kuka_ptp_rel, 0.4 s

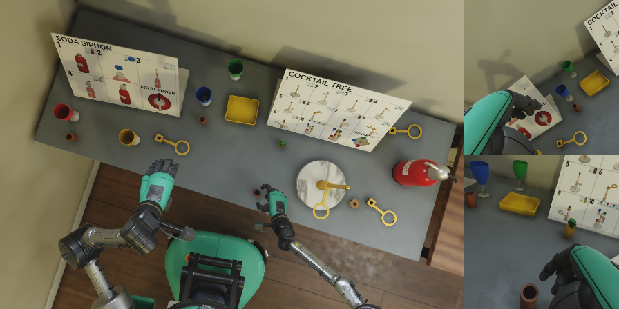R joints -47 128 35 125 39 -31 119, 500 -122 65, 5 45 -89, 99 -11 0, 31, tips 15 15 124, 15 78 126, 6 43 74, -10 40 66, -21 39 60. L joints 113 36 -51 94 71 -115 47, 497 157 442, 0 0 -100, -100 0 0, 96, tips 15 12 123, 21 -106 124, 4 -106 125, -13 -107 122, -28 -104 102. Torso joints 221. Base. Camera 553 6 1414, 6 0 -100, 17 -98 1

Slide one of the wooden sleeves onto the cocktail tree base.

R: PTP_REL {A1 -7.51, A2 1.38, A3 3.71, A4 -2.20, A5 -6.89, A6 -1.49, A7 5.17}
R: GRIP(22.3)
R: SET_thumb({thumb_x -0.1, thumb_y 6.1, thumb_z 0.0})
R: SET_index({index_x 0.0, index_y -6.1, index_z 0.0})
L: PTP_REL {A1 0.02, A2 0.03, A3 0.04, A4 0.12, A5 0.05, A6 -0.06, A7 0.07}
